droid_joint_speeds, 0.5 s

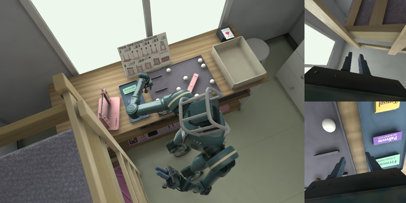R joints 73 20 111 112 -70 -82 144, 115 -571 92, 0 0 -100, 98 -20 0, 60. L joints 22 9 -9 138 65 -25 115, 395 89 567, 44 -57 69, 24 82 53, 20. Torso joints 420. Base. Camera 447 254 1800, -17 -38 -91, -85 52 -6

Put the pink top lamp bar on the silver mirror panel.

[0.00, 0.00, 0.00, 0.00, 0.00, 0.00, 0.00, 0.45, 0.00, 0.00, 0.00, 0.00, 0.00, 0.00, 0.00, 0.81, 0.000, 0.044, 0.041, -0.438]
